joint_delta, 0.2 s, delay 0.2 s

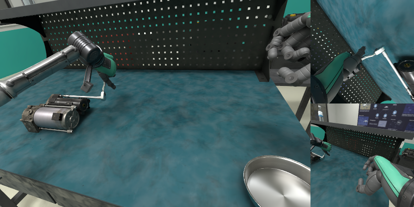R joints 119 63 -76 119 82 -46 59, 562 -69 1040, 18 59 -78, 91 20 36, 17, tips 17 25 107, 17 70 108, 6 44 74, -10 40 66, -21 39 60. L joints 109 56 -78 77 48 -64 -49, 742 456 945, 40 83 -40, -70 56 45, 0, tips 64 -96 79, 23 -42 58, 6 -39 53, -12 -38 47, -29 -40 44. Torso joints 108. Head 19 13. Camera 235 30 1156, 80 32 -51, 31 -95 -10

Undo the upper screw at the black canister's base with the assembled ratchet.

R500501500501500500500501t500500500i500500500m500500500r500500500l500500500 L500498501504499496502500t500500501i500498498m500496501r500498499l499498500 E500500
